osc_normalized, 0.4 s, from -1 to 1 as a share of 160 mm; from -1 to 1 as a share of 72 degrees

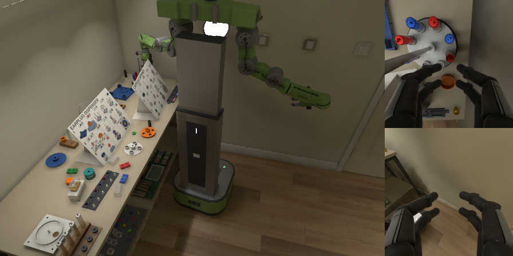R 264 -545 155, 67 51 -54, 60 -80 0, 40, tips 18 -28 147, 18 28 146, -18 28 146, -18 -28 147. L 372 656 120, 1 0 -100, 100 6 1, 28, tips 18 22 146, 18 -22 147, -18 -22 146, -18 22 146. Base. Camera -1346 -466 1150, 71 30 -64, 38 -93 -1

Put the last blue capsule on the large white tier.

[-0.001, -0.004, -0.002, 0.000, 0.000, 0.000, 0.36, 0.000, 0.000, 0.000, 0.000, 0.000, 0.000, 0.000, 0.000, 0.000, 0.000, 0.000, 0.000, 0.040, -0.106, 0.200, -0.002, 0.000, -0.193, 0.56, 0.000, 0.000, 0.000, 0.000, 0.000, 0.000, 0.000, 0.000, 0.000, 0.000, 0.000, 0.000, 0.000, 0.000, 0.000]
